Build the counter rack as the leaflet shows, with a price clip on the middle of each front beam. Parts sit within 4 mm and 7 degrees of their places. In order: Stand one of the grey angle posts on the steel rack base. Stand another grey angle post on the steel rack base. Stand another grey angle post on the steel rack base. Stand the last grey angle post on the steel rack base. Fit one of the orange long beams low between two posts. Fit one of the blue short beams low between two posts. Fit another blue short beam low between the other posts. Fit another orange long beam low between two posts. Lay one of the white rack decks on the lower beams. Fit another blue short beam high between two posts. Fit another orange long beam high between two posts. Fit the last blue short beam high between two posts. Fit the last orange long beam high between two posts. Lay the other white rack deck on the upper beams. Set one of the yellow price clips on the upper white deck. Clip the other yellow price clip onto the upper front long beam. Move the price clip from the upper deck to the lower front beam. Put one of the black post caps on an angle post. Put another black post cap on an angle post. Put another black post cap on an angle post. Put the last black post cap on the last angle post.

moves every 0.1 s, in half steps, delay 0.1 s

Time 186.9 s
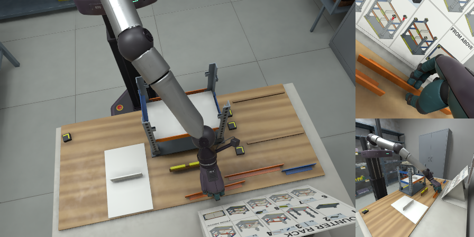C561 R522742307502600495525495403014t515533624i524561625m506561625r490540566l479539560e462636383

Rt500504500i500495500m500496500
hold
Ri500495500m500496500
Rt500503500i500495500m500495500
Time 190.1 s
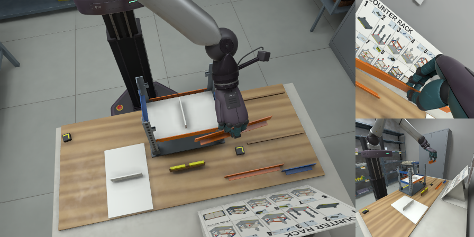C561 R530663332502600494524493403000t515539624i524552625m506554625r490542556l478542551e450566385

R513366549
R515366549
R514368551
R512370553
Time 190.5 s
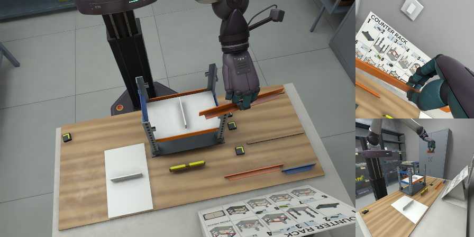C561 R533640341502600494524494403000t515539624i524552625m506554625r490542556l478542551e446553393

R511374556
R507388574
R500410593500502500500
R483444613
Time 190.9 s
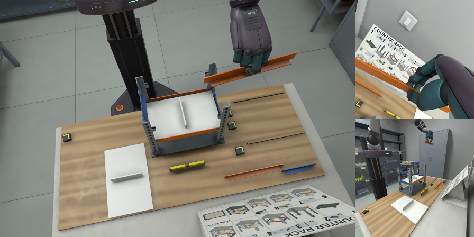C561 R535619351502600494524494403000t515539624i524552625m506554625r490542556l478542551e443543402

R465472623499502502500
R442490622
R421496615500502500500
R404498603
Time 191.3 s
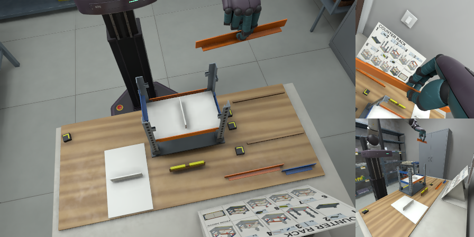C561 R528614374502600493522493403000t515539624i524552625m506554625r490542556l478542551e436531417

R391500592
R387508578502502501500
R389522568
R401554555501502503500
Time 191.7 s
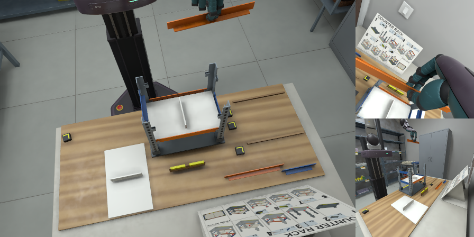C561 R511614387502600493522493403000t515539624i524552625m506554625r490542556l478542551e427523435

R418588542
R438614528
R452628518
R461632514500502500500
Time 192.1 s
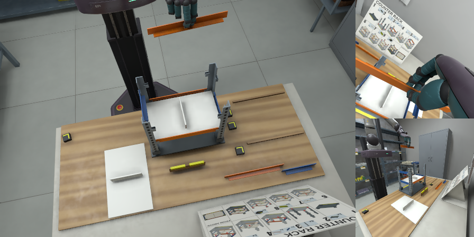C561 R498630395501600493521493402000t515539624i524552625m506554625r490542556l478542551e426521447

R465634516e548556339
R466634518e560572339
R466632518e569590346
R466630518e577606357
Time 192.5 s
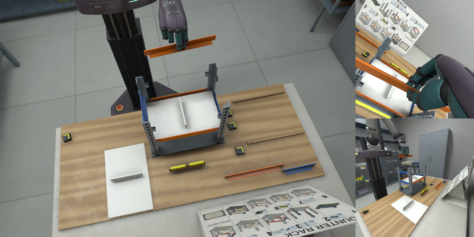C561 R492653397501600493520493402000t515539624i524552625m506554625r490542556l478542551e432529420

R467626516e577618372
R473606506497504495500
R484582492496508488500
R492556480492510485500
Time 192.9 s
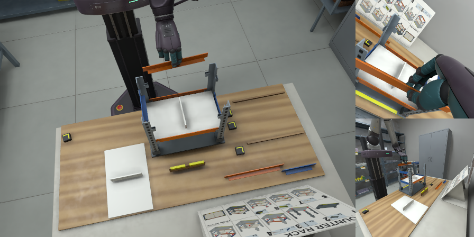C561 R487674398502600493519493402000t515539624i524552625m506554625r490542556l478542551e445548397

R498540476491512482500
R498524480
R499510489496506492500
hold
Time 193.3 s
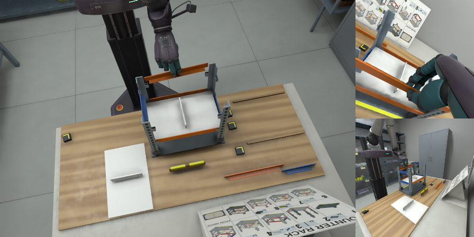C561 R487682394510599488512487402000t515539624i524552625m506554625r490542556l478542551e449561388

R497498501
Ri499497499m500496498r500501499
hold
R497498501499498504500
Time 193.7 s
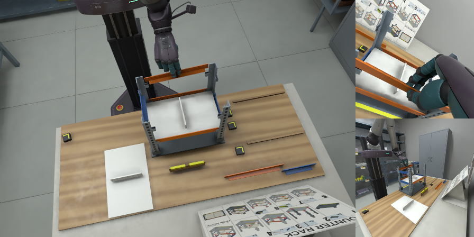C561 R487682394511599488511487402000t515539624i524552625m506553625r490542556l478542551e449561388

R497500501497498508500
R499500502499498510500
R499500502498498512500
hold
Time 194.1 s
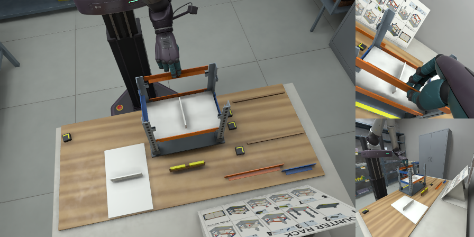C561 R487682394507599487513487402000t515539624i524552625m506553625r490543556l478542551e451561389

R497498501
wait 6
R497500501
hold
hold
hold
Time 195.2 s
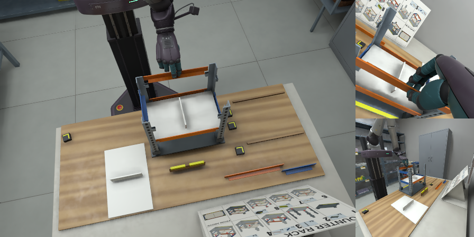C561 R487682394504599487514487402000t515539624i524552625m506553625r490543556l478542551e452561389

R496498499501500498500
R493498496
R494498494501502498500
R496498494
R501498498
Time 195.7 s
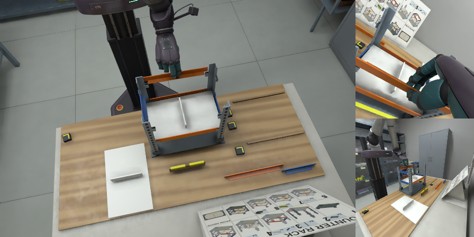C561 R487682393505599487514487402000t515539624i524552625m506553625r490543556l478542551e451560389

R504498499
R504498499
R503498499500498500500
R501500498500496500500
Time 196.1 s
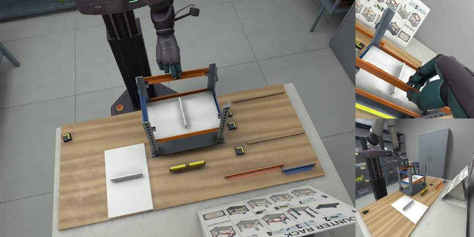C561 R488682392505599487513487402000t515539624i524552625m506553625r490543556l478542551e451560389

R499500497500494500500
R496502499
R496506501
R496510501
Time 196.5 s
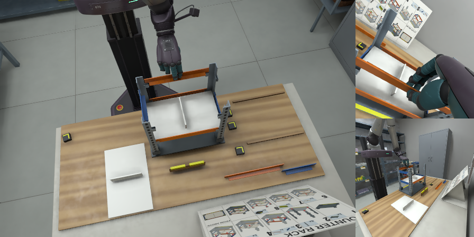C561 R488682392505599488515487402000t515539624i524552625m506553625r490543556l478542551e450560389

R497514501
R497510501
hold
hold
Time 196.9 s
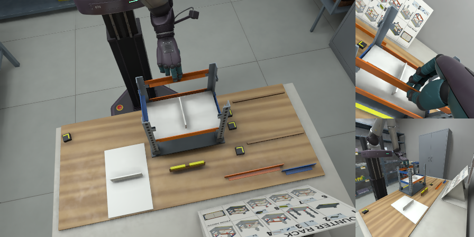C561 R488685392505599488516487402000t515539624i524552625m506553625r490543556l478542551e451562388

hold
R497502501
R497508501
R497512501
R497512501
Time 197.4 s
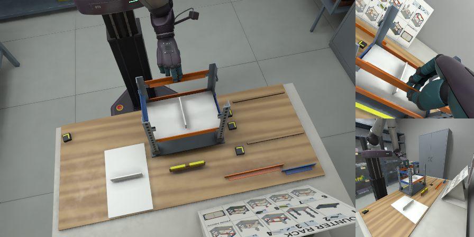C561 R488685392505599488516487402000t515539624i524552625m506553625r490543556l478542551e451563388

hold
hold
R497500503
hold
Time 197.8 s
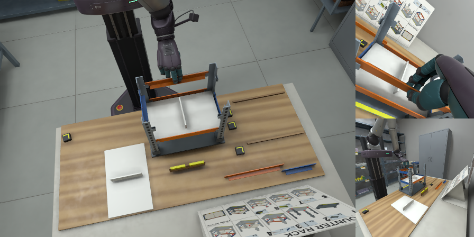C561 R488687392505599488516487402000t515539624i524552625m506553625r490543556l478542551e452565387

hold
Rt501506498i500498499m500497498
Rt500502500i500499500m500499500
Rt500499500i500501500m500501500
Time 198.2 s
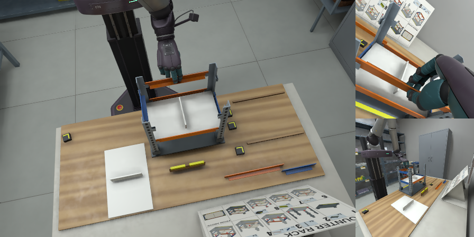C561 R488687392505599488516487402000t515539624i524553625m507553625r490543556l478542551e453565387

Rt500497500i500503500m500503500
Rt500495500i500505500m500505500
Rt500493500i500508500m500507500r500500503l500500503
Rt500497500m500505500r500499504l500499503
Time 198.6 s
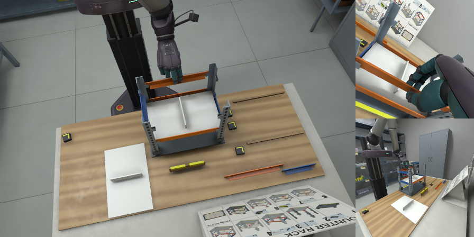C561 R488687392505599488516487402007t515535624i524557626m507557625r490543556l478542551e453565387

Rt500499500r500498507l501498506
R497494501i500501500r500499504
R497470501r500501504l500500503e480472510
R497442501r500500502l500500502
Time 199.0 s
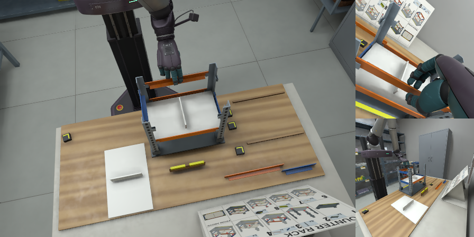C561 R488687392505599488516487402014t515533624i524562626m507561625r490541562l479540557e452565387

R497416501r500500502
R497404503
R497406501r500499501l500500501
R497420501r500499501
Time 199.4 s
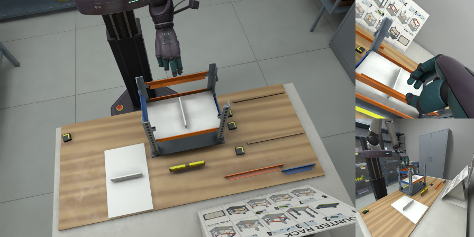C561 R488673392505599488516487402014t515533624i524562626m507561625r490541565l478540559e446552394

R497448501
Rr500500501l501499501
hold
hold
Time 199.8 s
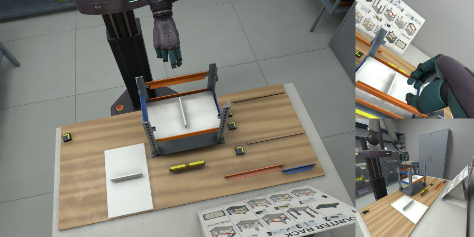C561 R488664392505599488516487402014t515533624i524562626m507561625r490540566l479539560e440541404

B500501500
B500506500
B500516500
B500528500
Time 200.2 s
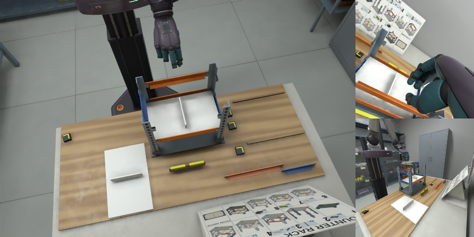C561 R489664392505599488516487402014t515533624i524562626m507561625r490540566l479539560e441540404

R505500504500500500500 B500540499
B501549499
B501555499
B500559500
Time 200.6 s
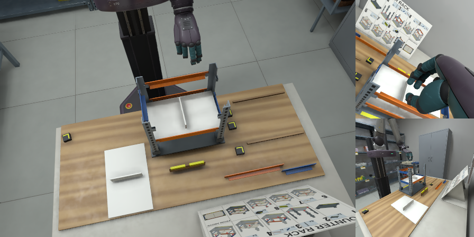C561 R506664396505599488515487402014t515533624i524562626m507561625r490540566l479539560e456541407

B500561500
B501561499
B501558499
B500553499
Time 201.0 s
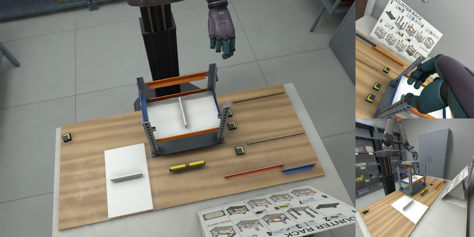C561 R535664401505599488515487402014t515533624i524562626m507561625r490540566l479539560e487540414

B500545500
B500536500
B500526500
B500514500
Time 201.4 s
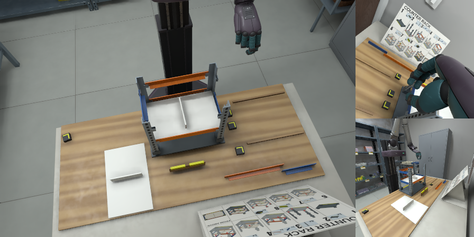C561 R551664404505599488515487402014t515533624i524562626m507561625r490540566l479539560e502540417

hold
hold
hold
hold
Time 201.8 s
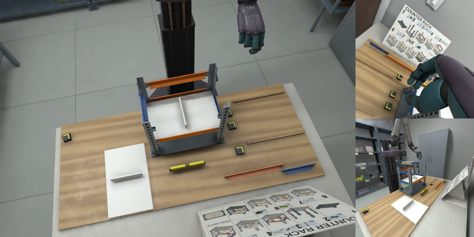C561 R551664404505599488515487402014t515533624i524562626m507561625r490540566l479539560e503540417

hold
hold
hold
hold
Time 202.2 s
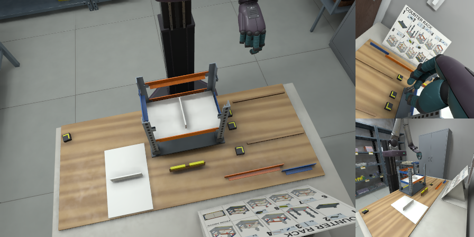C561 R552664404505599488515487402014t515533624i524562626m507561625r490540566l479539560e503540417

R512522477501500498500
R530544449501500496500
R546568425504498495500
R553576412504498495500
R554580408502498494500e517588430
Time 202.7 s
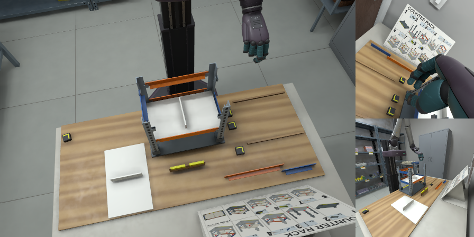C561 R556671397507599489515488402014t515533624i524562626m507561625r490540566l479539560e506547410

R552580408502498494500
R552580408503498492500
R554580408503498492500
R556580409503498492500
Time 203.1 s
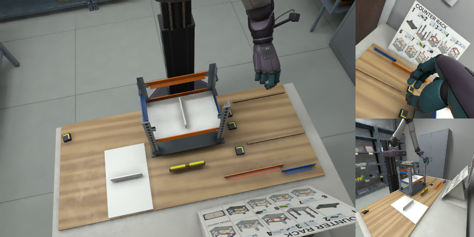C561 R566685381510599491516490402014t515533624i524562626m507561625r490540566l479539560e509562399

R554580408503498492500
R555578406e522594467
R555578406502500494500e524596472
R556578407503500492500e528596480
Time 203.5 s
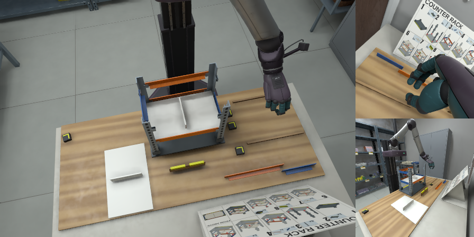C561 R578701363513599494517491402014t515533624i524562626m507561625r490540566l479539560e514582391

R556580409503498492500e532596487
R556580409503498492500
R556578407503498492500
R555578406503498492500
